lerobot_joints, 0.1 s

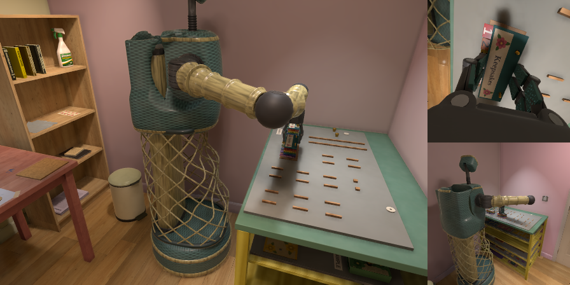R joints 87 43 83 124 -97 -84 -2, 580 -84 87, 0 0 -100, 99 -11 0, 57. Torso joints 715. Base. Camera 470 -1342 632, -20 88 -43, 97 23 0
{"j1.pos": 87.1, "j2.pos": 43.1, "j3.pos": 82.7, "j4.pos": 124.1, "j5.pos": -96.9, "j6.pos": -83.5, "j7.pos": -2.4, "grip.pos": 51, "t1.pos": 714.8, "forward.pos": 0.0, "left.pos": 0.0, "turn_left.pos": 0.0}

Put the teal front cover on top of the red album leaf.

{"j1.pos": 87.1, "j2.pos": 43.1, "j3.pos": 82.7, "j4.pos": 124.1, "j5.pos": -96.9, "j6.pos": -83.5, "j7.pos": -2.5, "grip.pos": 65, "t1.pos": 714.8, "forward.pos": 0.0, "left.pos": 0.0, "turn_left.pos": 0.0}
